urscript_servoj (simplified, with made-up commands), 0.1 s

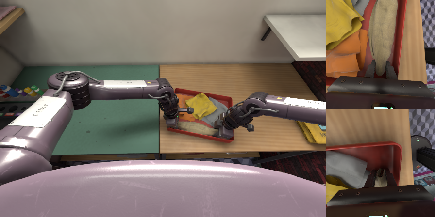R joints 84 67 -122 112 -49 -11 51, 363 -277 20, 3 13 -99, -98 21 0, 28. L joints 71 11 -103 83 -58 -9 -123, 407 -74 20, -5 -25 -97, -98 21 0, 28. Torso joints 788. Base. Head 0 60. Camera 123 -2 682, 50 0 -86, 0 -100 0
right: servoj([1.4621, 1.1726, -2.1322, 1.9565, -0.8478, -0.1905, 0.8935])
right: rq_move(191)
left: servoj([1.2338, 0.1878, -1.7895, 1.4525, -1.0208, -0.1656, -2.1525])
left: rq_move(190)
set_torso([0.788])
set_base([0.000, 0.000, 0.0000])
set_head([0.0017, 1.0401])

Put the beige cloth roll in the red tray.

right: servoj([1.4734, 1.1867, -2.1278, 1.9678, -0.8626, -0.1871, 0.8925])
left: servoj([1.2405, 0.1947, -1.7845, 1.4662, -1.0286, -0.1649, -2.1456])
set_base([0.000, 0.000, 0.0003])
set_head([0.0041, 1.0399])
